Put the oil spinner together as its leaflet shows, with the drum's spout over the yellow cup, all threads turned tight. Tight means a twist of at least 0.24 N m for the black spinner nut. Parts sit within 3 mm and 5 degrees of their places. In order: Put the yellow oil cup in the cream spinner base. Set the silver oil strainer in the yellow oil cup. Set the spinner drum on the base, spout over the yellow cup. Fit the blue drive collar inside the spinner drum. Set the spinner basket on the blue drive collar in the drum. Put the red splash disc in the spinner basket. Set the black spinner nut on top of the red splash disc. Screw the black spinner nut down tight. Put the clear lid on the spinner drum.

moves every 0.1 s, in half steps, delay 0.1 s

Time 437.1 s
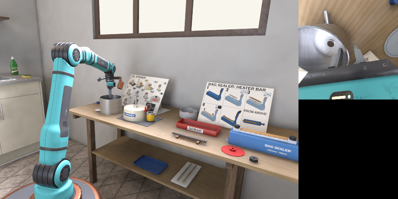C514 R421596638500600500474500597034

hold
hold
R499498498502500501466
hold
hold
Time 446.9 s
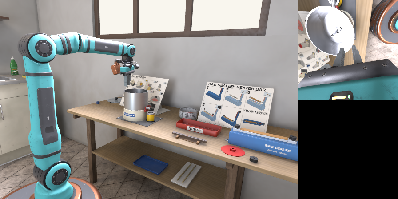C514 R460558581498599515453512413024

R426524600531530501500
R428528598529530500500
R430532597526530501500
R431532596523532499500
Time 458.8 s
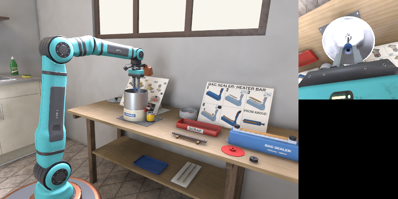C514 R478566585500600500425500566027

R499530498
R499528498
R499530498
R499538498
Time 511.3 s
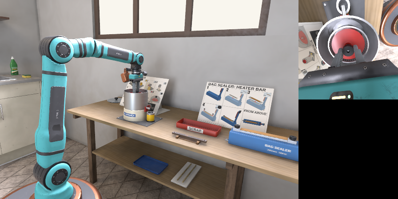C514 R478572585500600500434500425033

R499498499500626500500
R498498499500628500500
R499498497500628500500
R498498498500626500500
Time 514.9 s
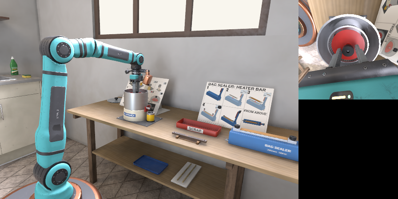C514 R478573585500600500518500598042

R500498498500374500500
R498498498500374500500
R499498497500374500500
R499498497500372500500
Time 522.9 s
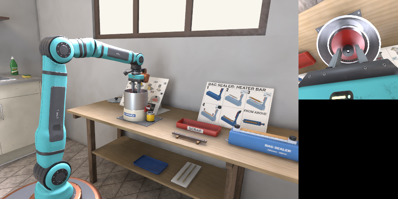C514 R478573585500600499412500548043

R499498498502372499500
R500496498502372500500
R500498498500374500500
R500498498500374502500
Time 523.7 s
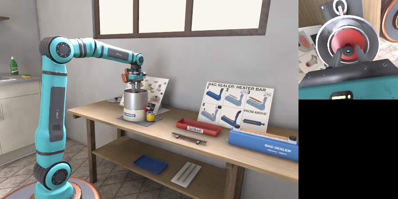C514 R478573585500600500461500408043

R499498498500372500500
R500496498500372500500
R498496498500382500500
R499498497500420500500
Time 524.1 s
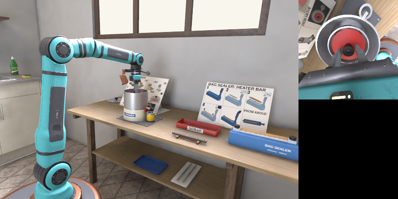C514 R478573585500600500542500409043

hold
R500498497498492499500
hold
R498498499500500500500
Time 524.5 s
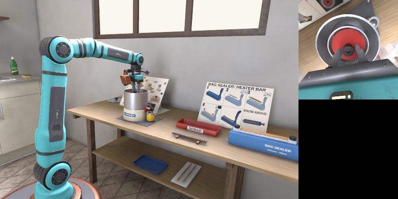C514 R478573585500600500563500423043

R498496499500500500460
R498496499500500500460
R500498497500500500460
R498498499500500500490
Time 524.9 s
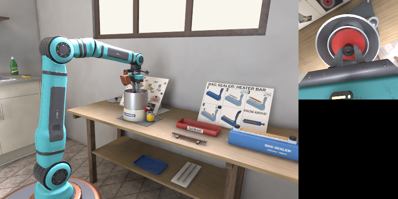C514 R478573585500600500564500423033

R498498499500500500490
R498498499500500500490
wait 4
R498498499500546500500
R498498499500594500500
R498498499500624500500
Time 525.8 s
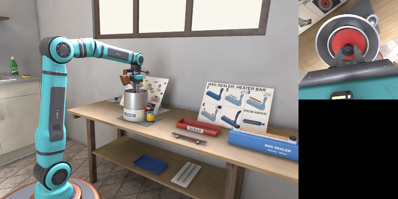C514 R478573585500600500540500409032

R498498499500626500500
R500498498500626500500
R500498498500626500500
R500498498500626500500
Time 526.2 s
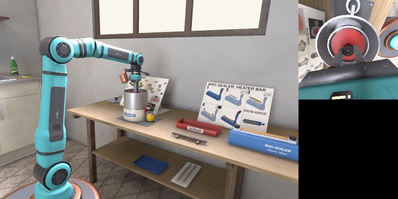C514 R478573585500600500460500408032

R499498498500628500500
R499498498500628500500
R499498499500628500500
R499498497500626500500
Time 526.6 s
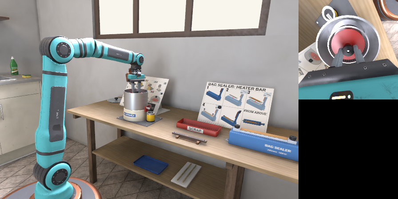C514 R478573585500600500405500469032

R499498497501626498500
R498498498500626498500
R498498498500628500500
R499498498500628500500
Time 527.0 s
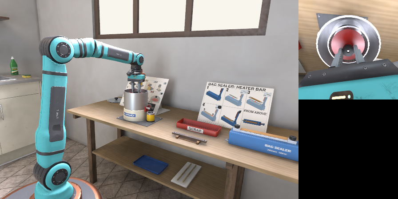C514 R478573585500600500413500549032

R499498498500626500500
R499498499499626499500
R498498499498626499500
R498498499500628500500
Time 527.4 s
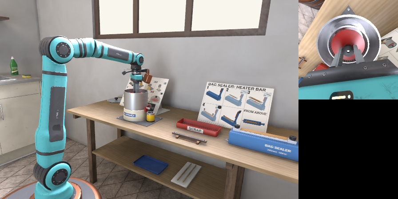C514 R478573585500600500477500597032

R499498498500628500500
R498498498500628500500
R498498498500626500500
R497498499500626500500
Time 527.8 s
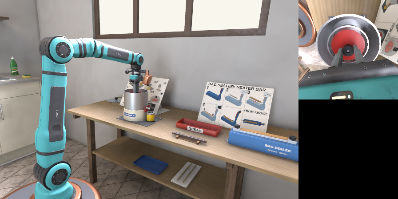C514 R478573585500600500557499582032

R499498498500626500500
R499498499500628500500
R498498499500628500500
R498498499500628500500
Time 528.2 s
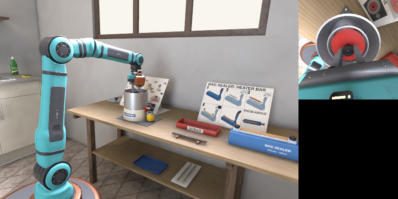C514 R478573585501600500599499513032

R498498500500618500500
R498498498500580500500
R499498498501536502510
hold
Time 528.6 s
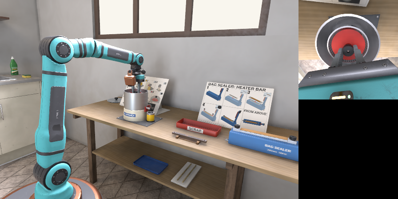C514 R478573585500600500591500458042

R499498498500500500500
hold
R499498498500492500500
R499498498500454500500
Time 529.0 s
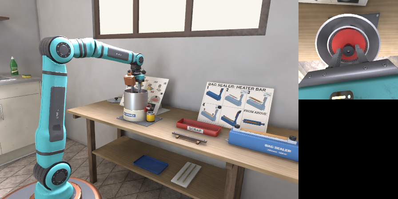C514 R478573585500600500591500459042

R499498498500412500500
R499498498500382500500
R500496498500374500500
R500498498500374500500
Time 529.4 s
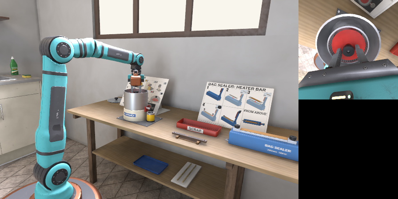C514 R478573585500600499594500534042

R499498498502374500500
R498498499502374501500
R498496499501374498500
R499496498502374499500
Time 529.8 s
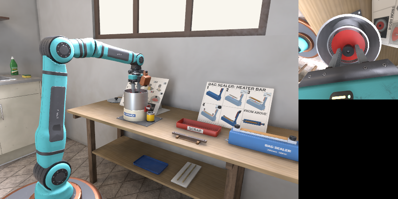C514 R478573585500600500548500588042

R498498496500374500500
R499498496500374500500
R500498498500374500500
R500496498502374500500
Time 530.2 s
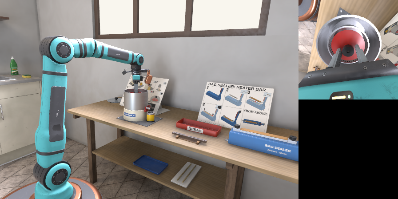C514 R478573585500600499468500595042

R499498497502372501500
R499498497500372500500
R499498499500374500500
R499498498500374500500
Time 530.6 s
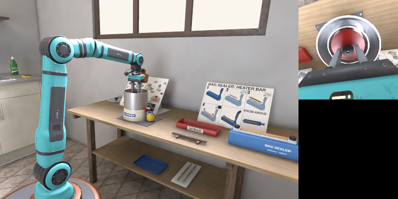C514 R478573585500600499408500539042

R499498498502374499500
R500496498502374500500
R500496498500374500500
R500498498500374502500
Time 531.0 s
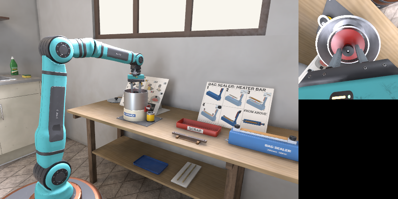C514 R478573585501600500414501450042

R499498497499374502500
R500498497500374500500
R499498499500374500500
R499498498500374500500
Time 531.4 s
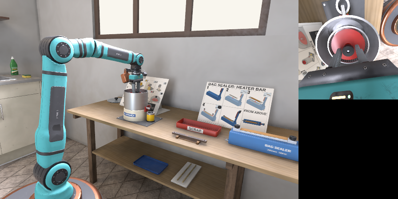C514 R478573585500600500479500402042

R499498498500382500500
R500496498500420500500
R498496498500462500500
hold
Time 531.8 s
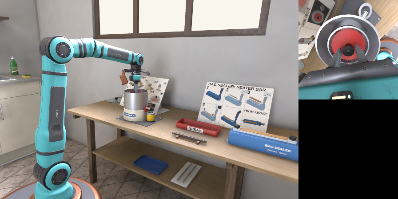C514 R478573585500600500525500403042

hold
R501498498
R501498498500502500460
R500498498500500500460
R499498498500500500460
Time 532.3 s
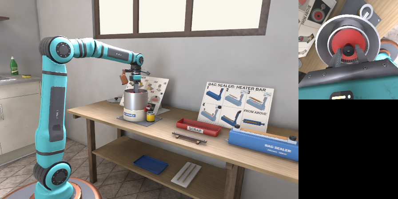C514 R478573585500600500525500403034

hold
hold
hold
R499498498500542500500
R499498498500584500500
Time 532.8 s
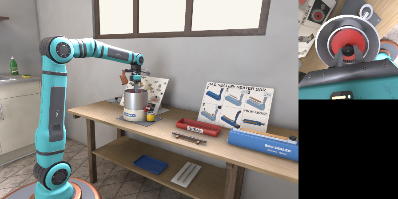C514 R478573585500600500518500402033

R498498498500612500500
R498498498500614500500
R498498498500616500500
R499498498500616500500
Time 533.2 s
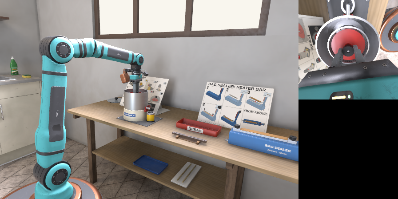C514 R478573585500600500447500415033

R499498498500616500500
R499498499500614500500
R498498499500614500500
R498498499500614500500
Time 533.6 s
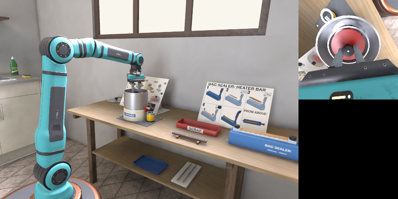C514 R478573585500600500403500475033

R498498499500616500500
R498498498500616500500
R498498498500616500500
R499498498500614500500
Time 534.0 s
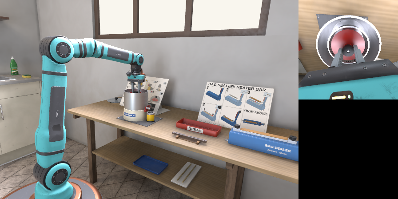C514 R478573585500600500413500549033

R499498498500614500500
R499498498500614500500
R498498499500608500500
R498498499500598500500
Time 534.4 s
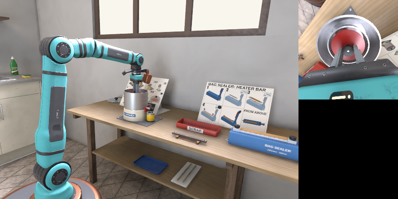C514 R478573585500600500468500595033

R498498499500584500500
R498498498500572500500
R500498498500560500500
R500498498500552500500
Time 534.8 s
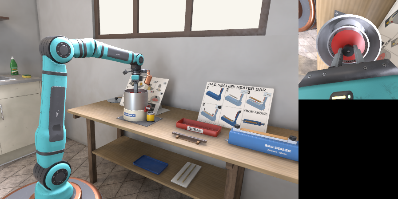C514 R478573585500600500517500599033

R500498498500540500500
R500498498500530500500
R499498498500518500500
hold
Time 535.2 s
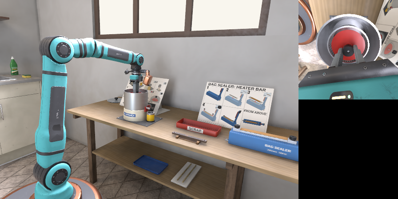C514 R478573585500600500536500593033

hold
hold
R499498498500502500516
hold
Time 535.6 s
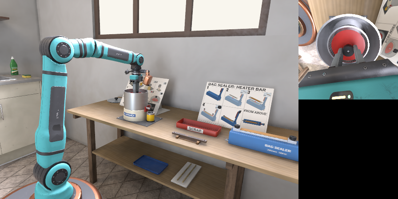C514 R478573585500600500537500593044

hold
hold
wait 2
R497474499
R496448502501500497500
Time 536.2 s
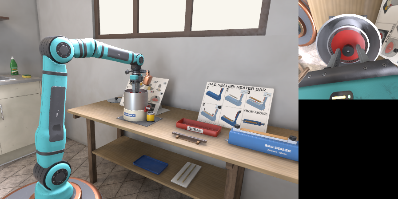C514 R478573585500600500538500593048

R492426516504494494500
R486424534504486490500
R475440557507478484500
R469460573510470480500
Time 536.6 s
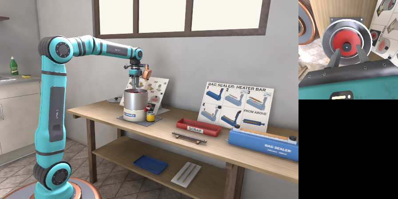C514 R476561590504600502532497595048

R463482581512466477500
R464494584515466478500
R464506585516466478500
R463512584517466479500
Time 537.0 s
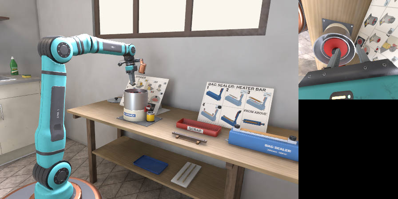C514 R470558605517598511510487599048

R462516583517464481500
R461518585518464484500
R460518586517462485500
R460520586516462486500
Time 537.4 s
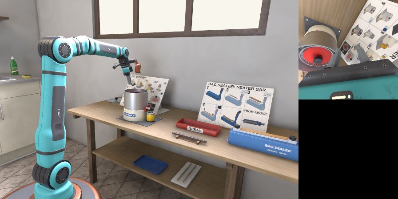C514 R463561622524594526485477596048

R457520588515462486500
R456520588514460487506
R452522592511460487500
R453522591507458488500
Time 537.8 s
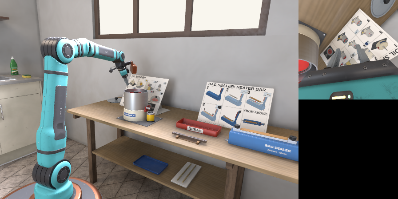C514 R455565639524589539459473587055

R452524594505458489500
R452524595503458490500
R449524596503458490500
R449524596500460487500
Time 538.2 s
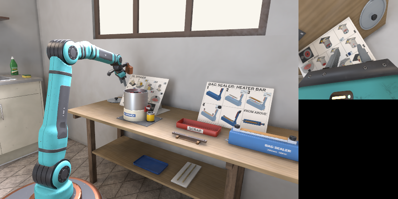C514 R446570657519586547436475572054

R448526595497460486500
R449526595495460486500
R449530597494460487500
R449534596494460485500
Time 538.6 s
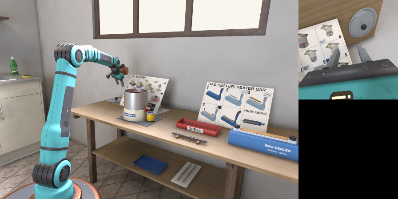C514 R436576675515586549417484553054

R450544595497462483500
R453552592498464483500
R457568582500468485500
R465580568500472487500
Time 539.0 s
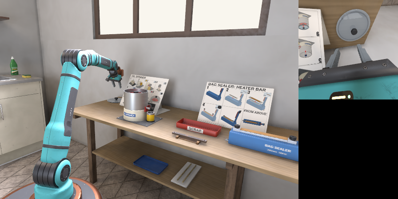C514 R427585694512586549405495532054

R476580545501480491500
R485566522501490496500
R495538505
hold
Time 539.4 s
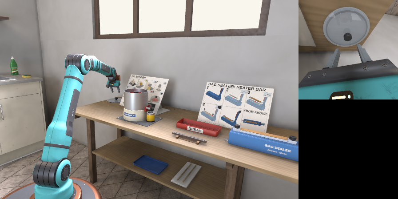C514 R422600702511586550402500521054

hold
hold
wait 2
R500516510
R502534520
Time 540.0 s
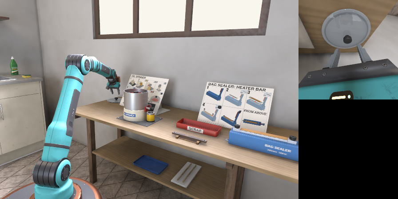C514 R422601702511586550402500521054

R501548522
R501544516
R499538506
R500532502
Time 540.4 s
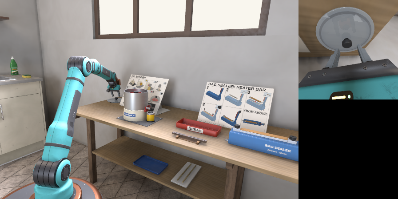C514 R423609706511586550402500521054

R500522498
hold
hold
hold
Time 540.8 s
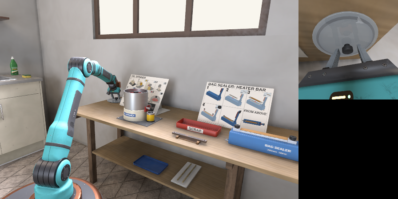C514 R423614706511586550402500521054

R500496498500500500460
R500496498500500500460
R500496498500500500460
R500496498500500500469
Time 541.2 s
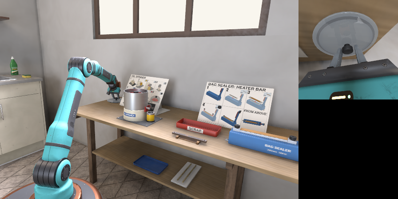C514 R423614706511586550402500521031

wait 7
R500494498
hold
hold
R501470496
R501440496
R501406494
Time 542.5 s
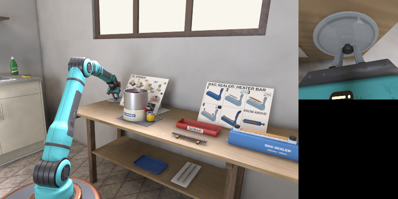C514 R423611706511586550402500521031

R500390492
R501378487
R502376481
R504380472502502500500
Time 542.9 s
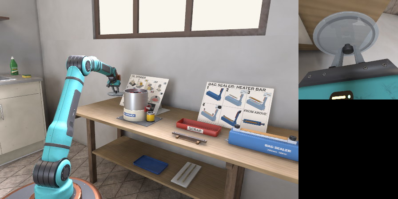C514 R423591705511586550402500521031

R505382466502504500500
R507384456500506500500
R510392444500506500500
R512402429500508500500
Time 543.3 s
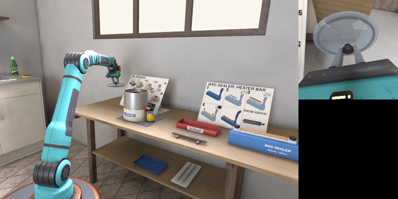C514 R424570698512586550403500523031

R516414414500508500500
R516432401500510500500
R520450391500512500500
R521472386500514500500
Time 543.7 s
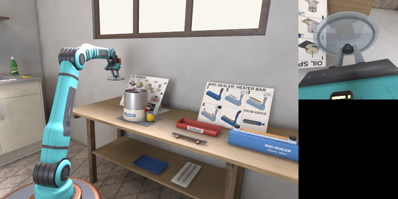C514 R427555682515586550404500529031

R523484381500514500500
R527492381500512500500
R531494380497512499500
R538494382497514499500
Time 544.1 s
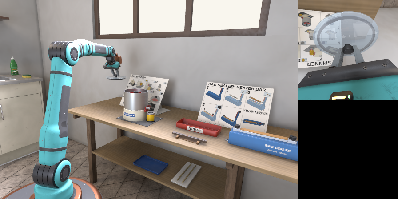C514 R432553660519585549407499537031

R542494386500514500500
R546494386500514500500
R551492388500514500500
R558492391497514499500
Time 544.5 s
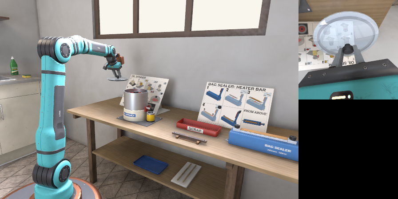C514 R440552639523585547411499545031

R562494393499514498500
R567494397499514498500
R571494399500512500500
R573494401498512501500
